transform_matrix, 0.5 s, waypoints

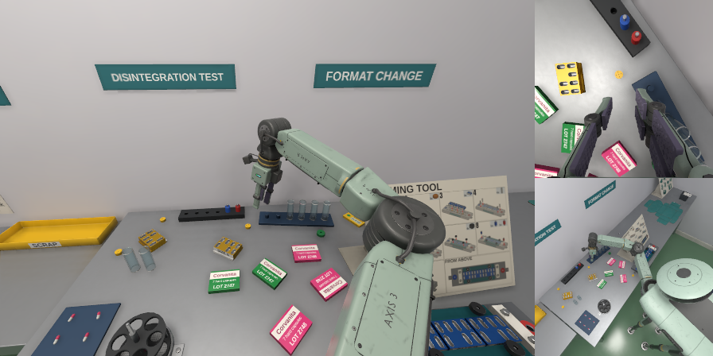R 808 132 134, 7 19 -98, 92 -40 -1, 33. Base. Camera 246 15 540, 86 14 -49, 16 -99 0
matrix: 0.392 0.917 0.069 0.808 0.899 -0.398 0.186 0.132 0.198 -0.011 -0.980 0.134; gripper: 0.033
base: 0.000 0.000 0.000

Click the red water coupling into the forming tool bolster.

matrix: 0.103 0.994 0.026 0.880 0.969 -0.106 0.222 0.197 0.224 0.002 -0.975 0.129
